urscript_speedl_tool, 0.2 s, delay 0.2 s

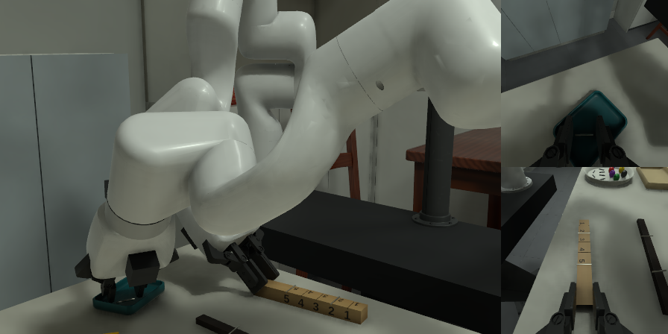R 5 308 751, 60 69 -41, -56 0 -83, 21. L -170 307 713, -26 80 54, 90 0 44, 31. Camera 340, 0 21 98, 100 1 0

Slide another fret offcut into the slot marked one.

speedl(in_tool([0.000, 0.000, 0.000, 0.00, 0.00, 0.00]), a=5) # right
rq_move(255) # right
speedl(in_tool([0.031, -0.001, -0.040, 0.00, 0.00, 0.00]), a=5) # left
rq_move(166) # left
